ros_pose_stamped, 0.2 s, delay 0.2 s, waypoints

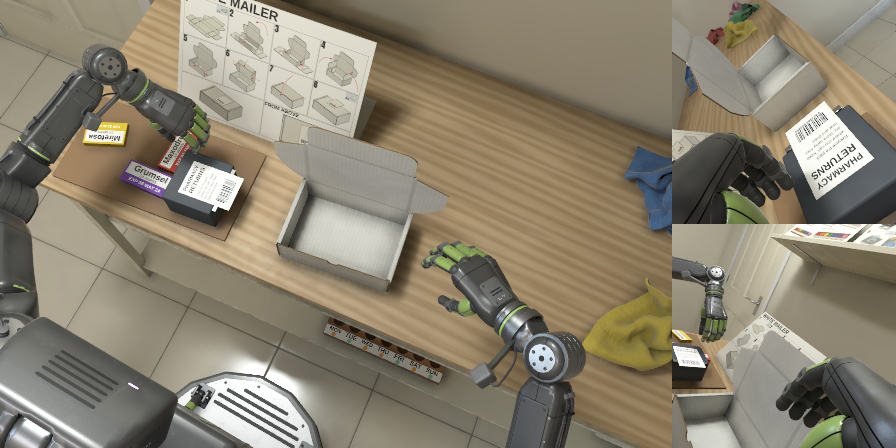R 457 -268 1084, 8 53 -84, 53 69 48, 50, tips 15 14 124, 21 79 125, 4 79 125, -13 79 122, -27 82 109. L 529 309 933, 5 -2 -100, -11 99 -3, 42, tips 15 -19 125, 21 -75 125, 4 -76 126, -12 -76 122, -28 -78 109. Base. Camera 126 -263 2058, 32 18 -93, 48 -88 0
right_pose: {position: {x: 0.4572, y: -0.2677, z: 1.0837}, orientation: {x: -0.278, y: -0.919, z: -0.276, w: 0.042}}
right_gripper: {position: 0.0504}
right_thumb: {thumb_x: 0.0153, thumb_y: 0.0141, thumb_z: 0.1243}
right_index: {index_x: 0.0210, index_y: 0.0795, index_z: 0.1253}
right_middle: {middle_x: 0.0040, middle_y: 0.0794, middle_z: 0.1252}
right_ring: {ring_x: -0.0125, ring_y: 0.0795, ring_z: 0.1217}
right_little: {little_x: -0.0275, little_y: 0.0820, little_z: 0.1092}
left_pose: {position: {x: 0.5286, y: 0.3093, z: 0.9335}, orientation: {x: -0.053, y: 0.998, z: -0.013, w: 0.022}}
left_gripper: {position: 0.0416}
left_thumb: {thumb_x: 0.0150, thumb_y: -0.0189, thumb_z: 0.1245}
left_index: {index_x: 0.0211, index_y: -0.0754, index_z: 0.1254}
left_middle: {middle_x: 0.0038, middle_y: -0.0756, middle_z: 0.1257}
left_ring: {ring_x: -0.0124, ring_y: -0.0758, ring_z: 0.1216}
left_little: {little_x: -0.0276, little_y: -0.0778, little_z: 0.1094}
base: {forward: 0.0000, left: 0.0000, turn_left: 0.000}

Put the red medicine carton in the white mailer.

right_pose: {position: {x: 0.4577, y: -0.2665, z: 1.0838}, orientation: {x: -0.276, y: -0.920, z: -0.274, w: 0.042}}
right_gripper: {position: 0.0494}
right_thumb: {thumb_x: 0.0154, thumb_y: 0.0141, thumb_z: 0.1243}
right_index: {index_x: 0.0209, index_y: 0.0795, index_z: 0.1253}
right_ring: {ring_x: -0.0125, ring_y: 0.0797, ring_z: 0.1218}
right_little: {little_x: -0.0274, little_y: 0.0821, little_z: 0.1091}
left_pose: {position: {x: 0.5659, y: 0.3650, z: 0.8928}, orientation: {x: -0.044, y: 0.998, z: -0.005, w: 0.051}}
left_gripper: {position: 0.0757}
left_thumb: {thumb_x: 0.0150, thumb_y: -0.0016, thumb_z: 0.1243}
left_index: {index_x: 0.0210, index_y: -0.0920, index_z: 0.1251}
left_middle: {middle_x: 0.0038, middle_y: -0.0925, middle_z: 0.1257}
left_ring: {ring_x: -0.0124, ring_y: -0.0930, ring_z: 0.1219}
left_little: {little_x: -0.0281, little_y: -0.0943, little_z: 0.1079}
base: {forward: 0.0002, left: -0.0001, turn_left: 0.000}
